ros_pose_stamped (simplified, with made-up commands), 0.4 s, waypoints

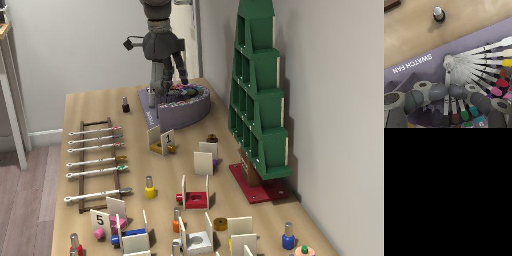R 792 47 53, 0 0 -100, 84 55 0, 1, tips 0 -14 158, 30 106 171, 0 10 160, -30 107 170. Camera -6 -944 513, 61 68 -41, 72 -69 -6
pose: {position: {x: 0.7916, y: 0.0472, z: 0.0527}, orientation: {x: -0.475, y: -0.880, z: 0.000, w: 0.000}}
gripper: {position: 0.0007}
thumb: {thumb_x: 0.0000, thumb_y: -0.0138, thumb_z: 0.1579}
index: {index_x: 0.0303, index_y: 0.1059, index_z: 0.1706}
middle: {middle_x: 0.0000, middle_y: 0.0103, middle_z: 0.1603}
ring: {ring_x: -0.0303, ring_y: 0.1067, ring_z: 0.1705}

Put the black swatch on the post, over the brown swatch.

pose: {position: {x: 0.7917, y: 0.0474, z: 0.0589}, orientation: {x: -0.479, y: -0.878, z: 0.000, w: 0.000}}
gripper: {position: 0.0065}
thumb: {thumb_x: 0.0000, thumb_y: -0.0164, thumb_z: 0.1578}
middle: {middle_x: 0.0000, middle_y: 0.0128, middle_z: 0.1603}
